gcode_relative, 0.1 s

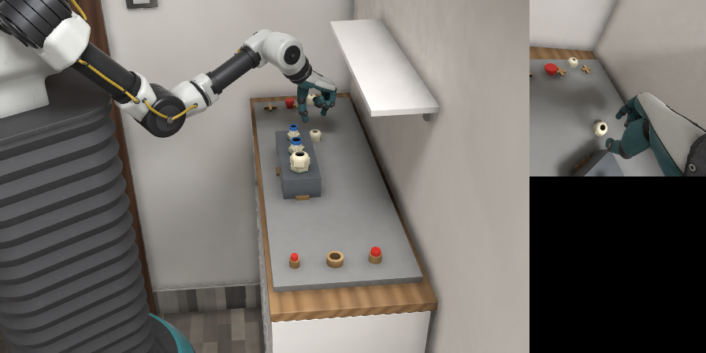R 618 -218 93, -1 0 -100, 100 -2 -1, 25, tips 15 19 125, 15 75 126, 6 43 74, -10 40 66, -21 39 60. Base. Camera -264 -1285 796, 47 70 -54, 81 -58 -3

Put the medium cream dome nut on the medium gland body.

G91 G1 X0.3 Y0.1 Z-7.7 A0.0 B0.3 C0.1 S25.5
